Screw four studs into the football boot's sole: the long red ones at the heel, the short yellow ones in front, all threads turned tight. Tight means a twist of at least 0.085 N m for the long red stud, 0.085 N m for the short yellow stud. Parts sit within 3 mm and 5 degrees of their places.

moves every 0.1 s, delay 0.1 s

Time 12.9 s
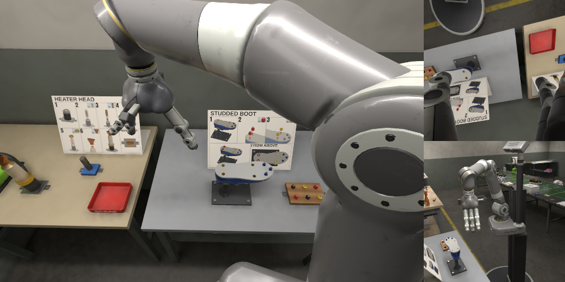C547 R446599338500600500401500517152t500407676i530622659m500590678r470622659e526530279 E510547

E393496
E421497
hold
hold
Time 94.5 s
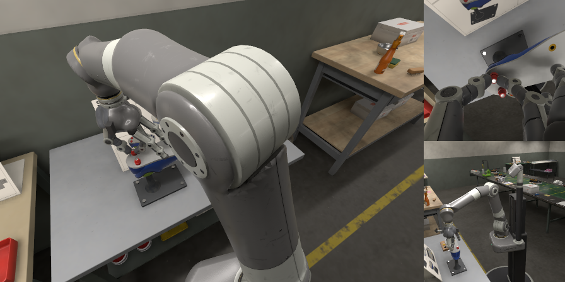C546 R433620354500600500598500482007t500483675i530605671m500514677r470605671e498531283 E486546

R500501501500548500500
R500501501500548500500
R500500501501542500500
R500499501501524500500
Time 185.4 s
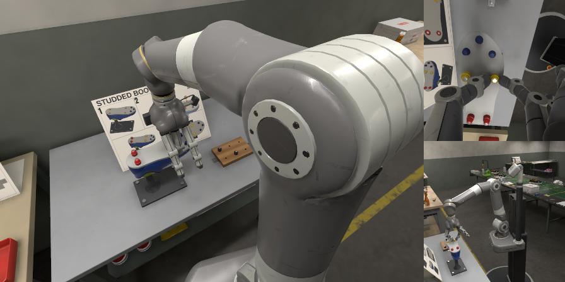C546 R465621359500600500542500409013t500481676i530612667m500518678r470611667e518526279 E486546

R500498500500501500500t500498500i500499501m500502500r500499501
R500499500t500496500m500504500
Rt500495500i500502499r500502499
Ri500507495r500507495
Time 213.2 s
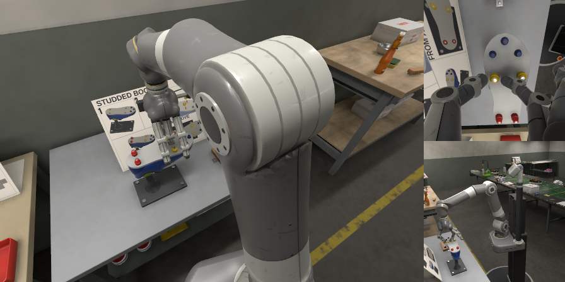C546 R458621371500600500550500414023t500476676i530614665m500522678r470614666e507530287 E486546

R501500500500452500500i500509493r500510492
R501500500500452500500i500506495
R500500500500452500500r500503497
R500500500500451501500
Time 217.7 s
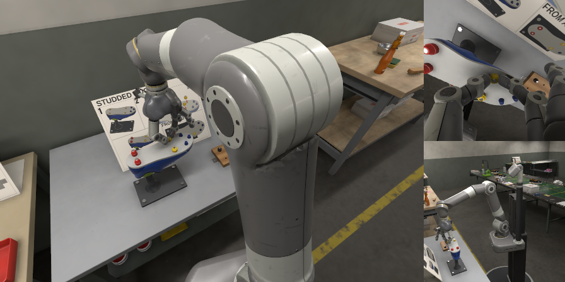C546 R459621371500600499569500572012t500481675i530597676m500517678r470594676e509530289 E486546

R500500500501548500500
R500500500501548500500
R500500500500549500500
R500500501500549500500
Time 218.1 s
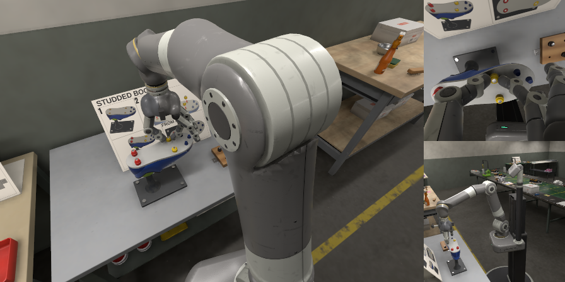C546 R458621371500600500600500505012t500481675i530597676m500517678r470594676e508530288 E486546

R500500501500548500500
R500500500500548500500
R500500500500549500500
R500500500500549500500
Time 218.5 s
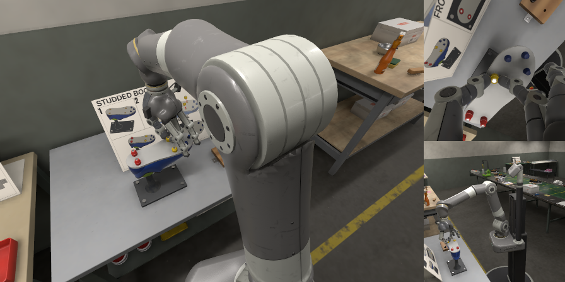C546 R458621370500600500576500435012t500481675i530597676m500517678r470594676e507530288 E486546

R500500501500546500500t500510496m500485494
R501499501500530500500t500504499m500494498
R500498500t500499500m500501500
R500498500t500498500m500502500
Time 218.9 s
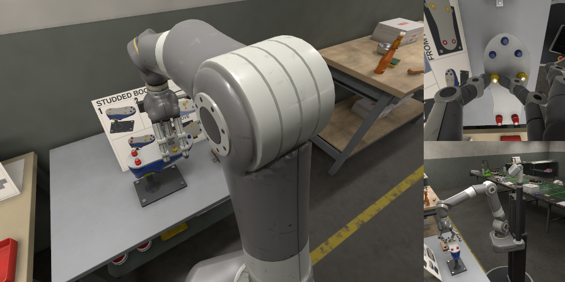C546 R458621371500600500539500408014t500481676i530597676m500518678r470594676e506530287 E486546

Rt500496500m500503500
Rt500496500m500503500
Ri500508496r500509496
R501500500500498500500t500498500i500516491m500502500r500519490
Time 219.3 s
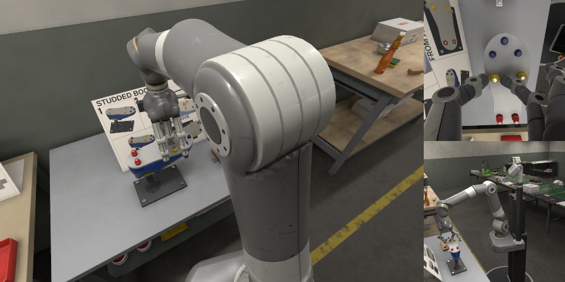C546 R458621371500600500540500408021t500477676i530599675m500521678r470596675e506530287 E486546

R501500500500481500500t500498500i500516490
R500500500500462500500i500512492r500519488
R500500500500453500500r500513491
R500500500500451500500i500507495r500509493
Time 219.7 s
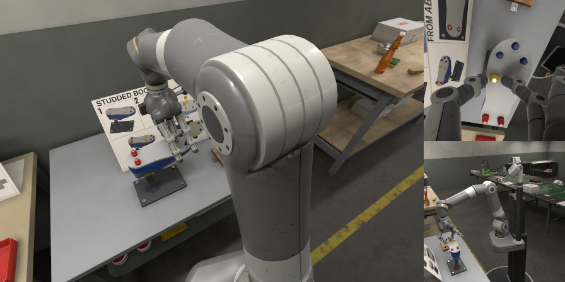C546 R459621371500600500578500438023t500475676i530614666m500522678r470620661e507530288 E486546

R500500500500451500500i500505496r500504496
R500500500500451500500i500505496
R500500500500451500500i500505496r500502498
R500500500500451500500i500505496r500505496
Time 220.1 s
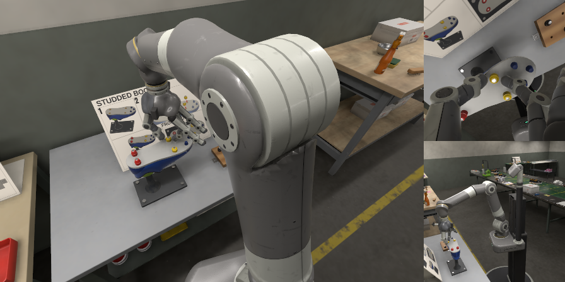C546 R459621371500600500600500509024t500475676i530620661m500522678r470621661e508530288 E486546

R500500500500452500500i500505496
R500500500500452500500r500503497
R501500500500452500500
R500500500500451501500i500502498
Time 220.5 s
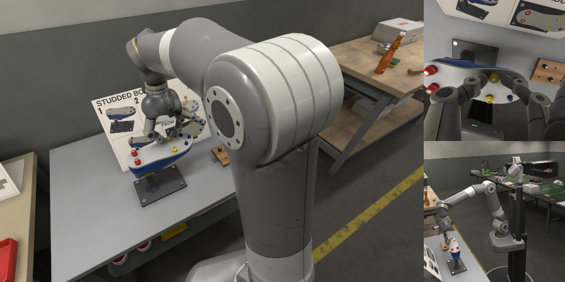C546 R459621371500600500566500575024t500475676i530623659m500522678r470625657e509529289 E486546

R500500500500451500500
R500500499500452500500
R500500500499452500500
R501500500500452500500
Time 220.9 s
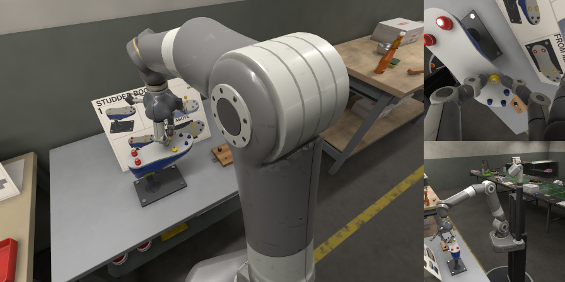C546 R459621371500600500496500600024t500475676i530623659m500522678r470625657e510529290 E486546

R500501500500451500500
R500500500500451500500
R500500501500452500500
R501500500500452500500
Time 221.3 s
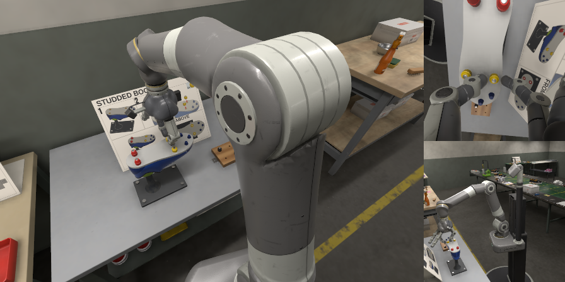C546 R458621371500600500428500569024t500475676i530623659m500522678r470625657e511529290 E486546

R501500500500451500500
R500500500500454500500
R500501500500471500500
R500500500500490500500
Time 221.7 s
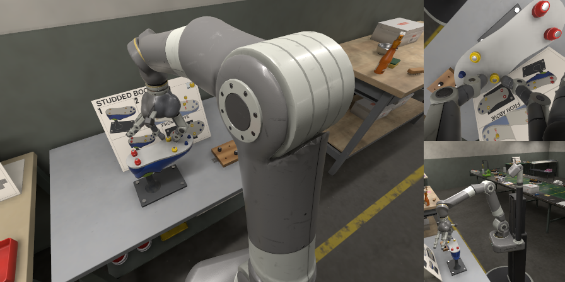C546 R459621371500600500401500513023t500476676i530623659m500522678r470625657e512529291 E486546

hold
Rt500503500i500502498m500496500
Rt500505500m500495500
Rm500495500
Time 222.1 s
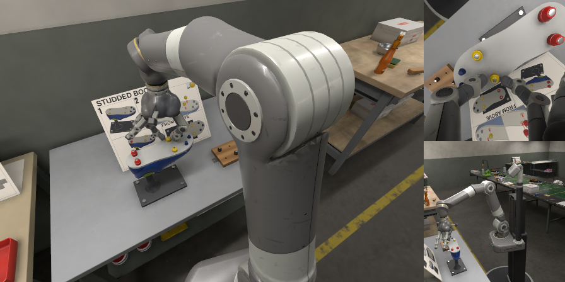C546 R459621371500600500401500512019t500478676i530622659m500520678r470625657e512529291 E486546

Rt500505500m500494500
Rt500504500m500499499
Rt500502499m500495498r500499501
Rt500506497i500499500m500488495r500494505
Rt500510495i500496504m500481492r500493506
R500500500500502500500t500511496i500493506m500480492r500492506
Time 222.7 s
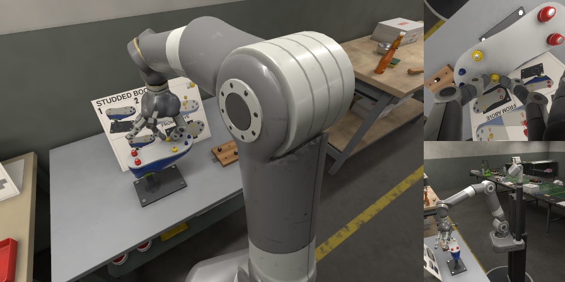C546 R459621371500600500401500512013t500481675i530620662m500517678r470622659e512529291 E486546

R500500500500519500500t500511496i500493505r500492506
R501500500500539500500i500493505r500492506
R501500500500547500500i500493505r500492505
R500500500500548500500i500493505r500492505
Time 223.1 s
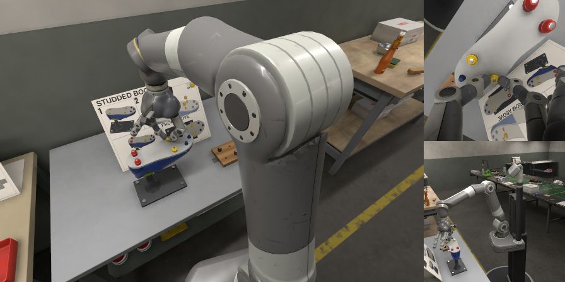C546 R459621371500600500413500550011t500481675i530611668m500516678r470612667e512529290 E486546

R500500500500549500500r500492505
R500500500500549500500i500499501r500492505
R500500500500549500500r500492505
R500500500500549500500r500492504
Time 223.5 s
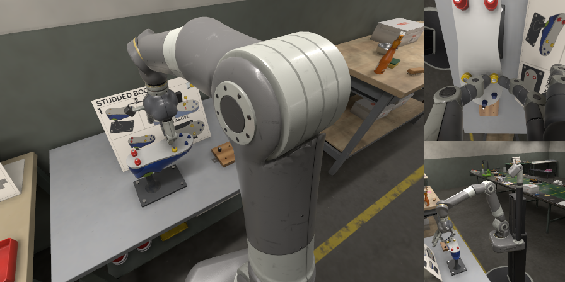C546 R459621371500600500472500596011t500481675i530606671m500516678r470603673e511530290 E486546

R500500500500548500500
R500500500500548500500e495500496
R500500500500549500500r500498501
R500500500500549500500
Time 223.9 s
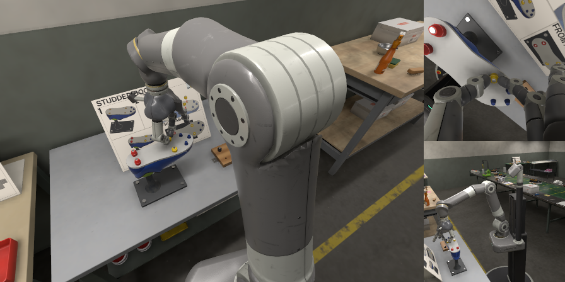C546 R459621371500600500546500589011t500481675i530606671m500516678r470596676e509530289 E486546

R500500500500548500500
R500500500500548500500
R500500500500549500500
R500500500500549500500
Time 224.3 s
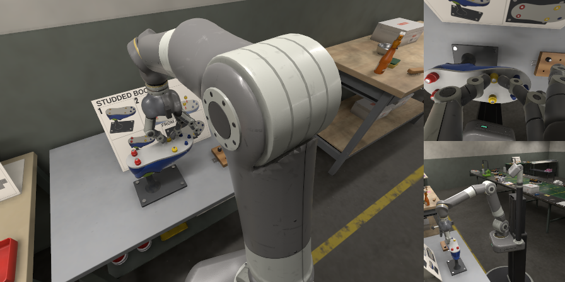C546 R459621371500600499594500533011t500481675i530606671m500516678r470595676e508530288 E486546

R500500501500549500500
R500500501500548499500
R500500501500548499500
R500500501501549500500
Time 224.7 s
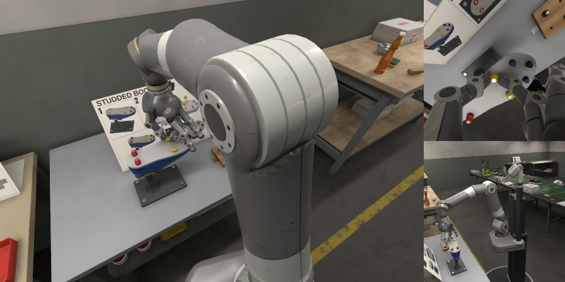C546 R459621370500600499591500459011t500481675i530606671m500516678r470595676e507530288 E486546

R500500501501549500500
R500500501500546500500t500509496m500486494
R500499501500529500500t500503499i500501500m500494498
R501497501500510500500t500499500m500501500
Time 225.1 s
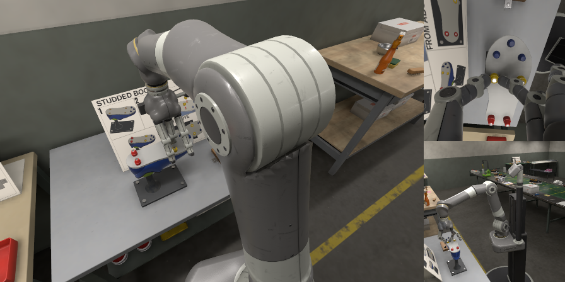C546 R458621371500600500543500410011t500482675i530606671m500517678r470595676e506530287 E486546

Rt500497500m500501500
Rt500495501i500500501m500503500
Rt500496500i500498502m500504500
Rt500497500i500499501
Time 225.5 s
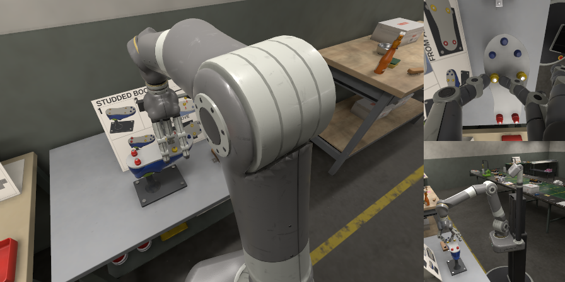C546 R459621371500600500539500408016t500479675i530607671m500519678r470595676e506530287 E486546

R500500500500498500500t500498500i500507495m500503500r500510495
R500500500500481500500t500498500i500512491r500517491
R499500499500461500500i500510493r500519489
R500500500500453500500i500515488r500515490
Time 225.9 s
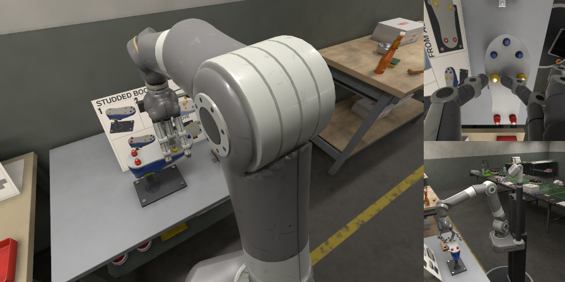C546 R459621371500600500558500418022t500476675i530609669m500522678r470607670e507530287 E486546

R500500500500452500500r500511492
R500501500500452500500r500508493
R500500500500451500500i500508493r500506494
R500500500500451500500i500508493r500505496
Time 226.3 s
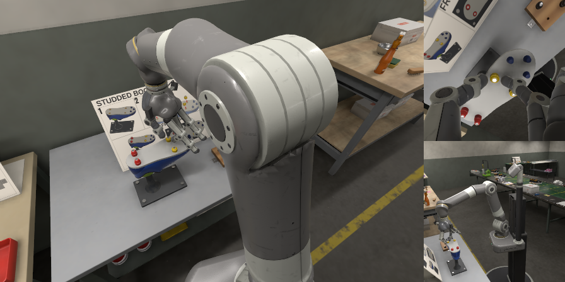C546 R458621371500600500598500480023t500476675i530618662m500522678r470620662e508530288 E486546

R500500500500452500500i500505496r500503497
R500500500500452500500i500503497r500503497
R501500500500452500500r500505496
R501500500500452500500r500503497
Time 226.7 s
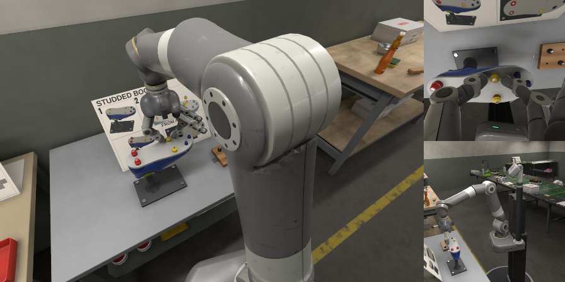C546 R458621371500600500585500553023t500476675i530624657m500522678r470618662e509530289 E486546

R500500500500452500500
R500501499499452500500r500505496
R500501500499452500500
R500500500500451501500
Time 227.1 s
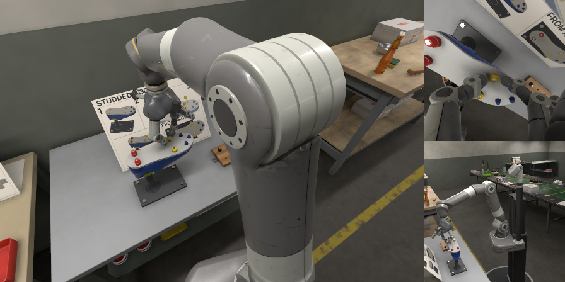C546 R458621370500600500526500597023t500476675i530625657m500522678r470619662e510530290 E486546

R500500500500451501500r500505496
R501500500500452500500
R500500500500452500500r500502498
R500500500500452500500
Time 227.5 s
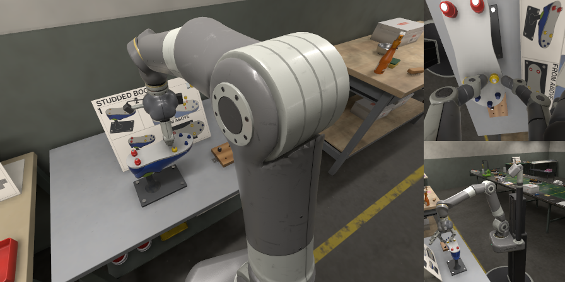C546 R458621371500600500452500588023t500476675i530625657m500522678r470625657e511529290 E486546

R500500500500457500500
R500500500500475500500
hold
R501500500500499500500
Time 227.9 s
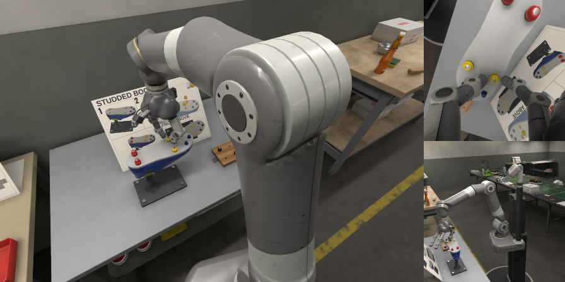C546 R458621371500600500415500553023t500476675i530625657m500522678r470625657e511529290 E486546

Rt500504501m500495500
R500500500
Rt500504500m500495500
Rt500505500m500495500
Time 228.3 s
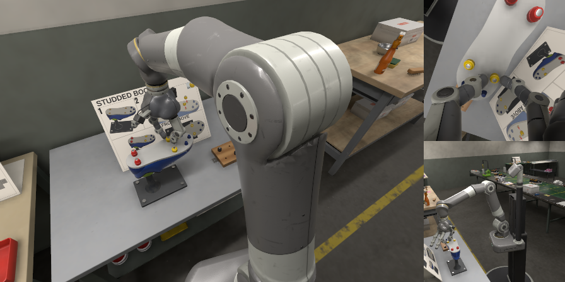C546 R458621371500600500415500553017t500478676i530625657m500519678r470625657e511529290 E486546

Rt500506500m500499500
Rt500501499m500498499
Rt500504498i500497503m500491496r500497503
Ri500493506r500494505
R500500500500505500500i500493506m500491497r500494505
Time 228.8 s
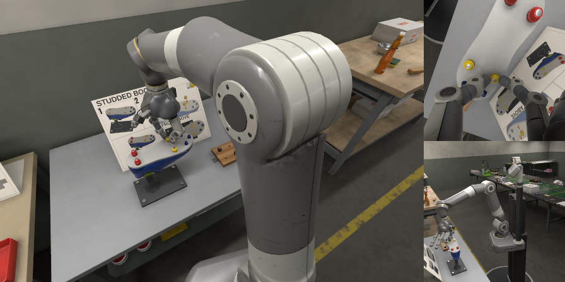C546 R458621371500600500415500553013t500481676i530624658m500517678r470624658e511530290 E486546

R500500500500523500500
R500500500500541500500i500496503r500495504
R500500500500548500500i500496503r500495504
R500500500500548500500
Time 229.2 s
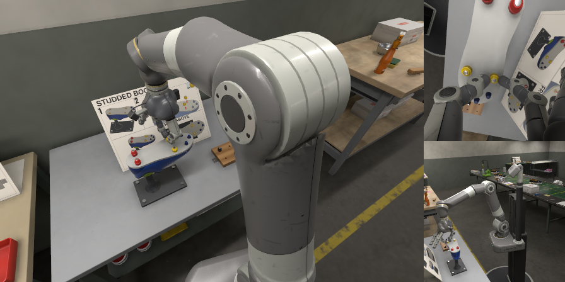C546 R458621371500600500446500584013t500481676i530617663m500517678r470617663e511530290 E486546

R500500499500548500500i500497502m500493498r500497502
R500500499500549500500
R500500500500549500500
R500500500500548500500
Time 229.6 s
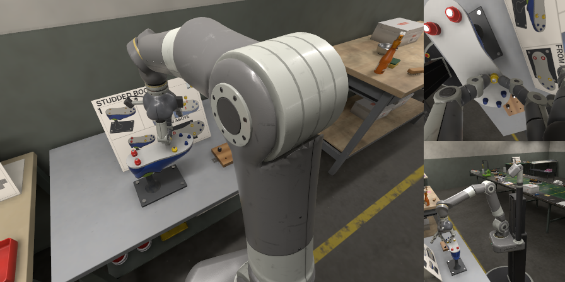C546 R458621371500600500518500598013t500481676i530613666m500517678r470613666e510530289 E486546

R500500500500548500500
R500500500500548500500
R500500500500549500500
R500500500500549500500
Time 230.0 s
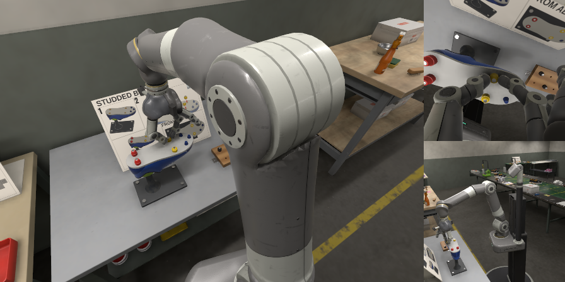C546 R459621371500600500581500559013t500481676i530613666m500517678r470613666e509530289 E486546

R500500500500548500500
R500500500500548500500
R499500500500548500500
R499500500500549500500e494501497
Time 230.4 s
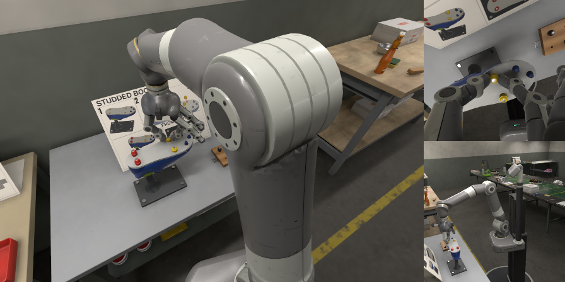C546 R459621371500600500599500487013t500481676i530613666m500517678r470613666e508530288 E486546

R500500500500549499500
R500500500500548499500
R500500500500548500500
R500500500500540500500t500502499m500495498
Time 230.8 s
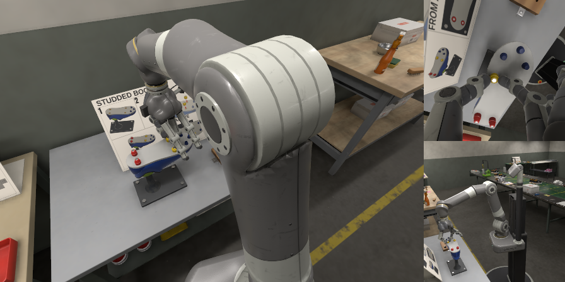C546 R459621371500600500563500423012t500481676i530613666m500517678r470613666e506530287 E486546

R500499500500521500500t500501500m500499500
R499498501t500498500m500502500
Rt500497500m500503500
R500500500t500495500m500504500
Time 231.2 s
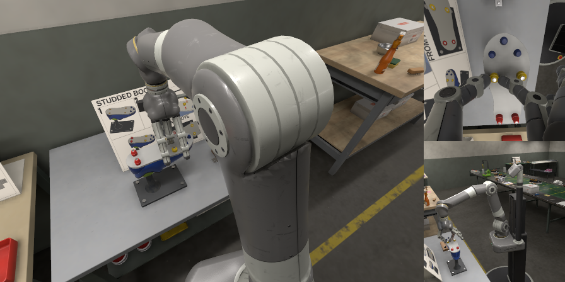C546 R458620371500600500539500408014t500481675i530613666m500518678r470613666e506530287 E486546

R500500500500500500500m500504500
Ri500504497m500504500r500504497
R500499500t500500501i500507494m500501500r500507494
R501497500i500509493r500509493
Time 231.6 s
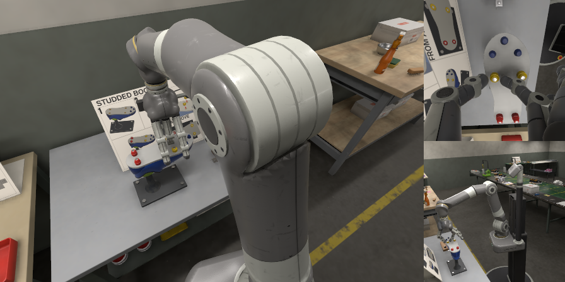C546 R458620371500600500539500408022t500477675i530615665m500522678r470615665e506530287 E486546

R501495500i500507494m500499500r500507494
R500492500i500505496r500505496
R500488500
R500485500
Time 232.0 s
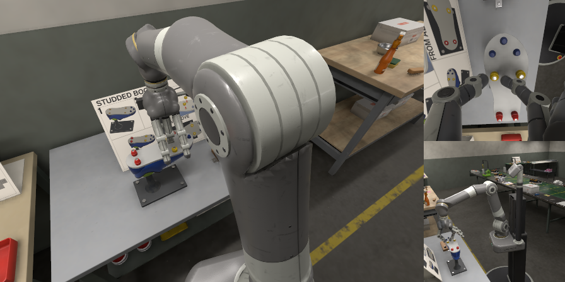C546 R458617371500600500539500408021t500477676i530623658m500521678r470623658e507529286 E486546

R500485500
R500487500
R500491500
hold
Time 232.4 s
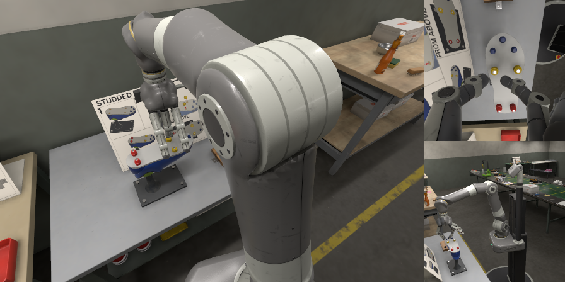C546 R458611371500600500539500408021t500477676i530624657m500521678r470624657e507529286 E486546

hold
R500500500
hold
Rt500498500m500502500
Rt500484505m500515505
Rt500459507m500540506
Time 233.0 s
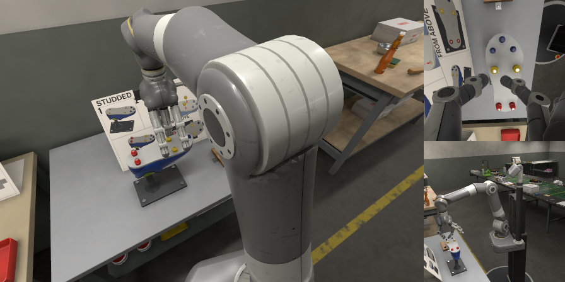C546 R458611371500600500539500408023t500476677i530624657m500522678r470624657e507529286 E486546

Rt500443502m500552502
Rt500447496m500553495
hold
Rt500480493
